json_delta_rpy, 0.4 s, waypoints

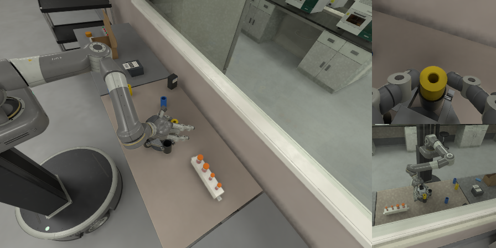R 584 -345 130, 83 11 -55, 13 -99 0, 32, tips 0 -30 176, 30 95 176, 0 26 177, -30 95 176. Camera 226 -703 788, 48 38 -79, 72 -69 11

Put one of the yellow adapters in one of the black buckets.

{"arm": {"position": {"x": -0.2, "y": 0.2, "z": -21.0}, "rotation": {"roll": 0.0, "pitch": 0.0, "yaw": -0.1}, "grip": 0.11, "thumb": {"thumb_x": 0.0, "thumb_y": 8.5, "thumb_z": -2.7}, "index": {"index_x": 0.0, "index_y": 0.1, "index_z": -0.1}, "middle": {"middle_x": 0.0, "middle_y": -13.1, "middle_z": -3.9}, "ring": {"ring_x": 0.0, "ring_y": 0.4, "ring_z": -0.3}}}
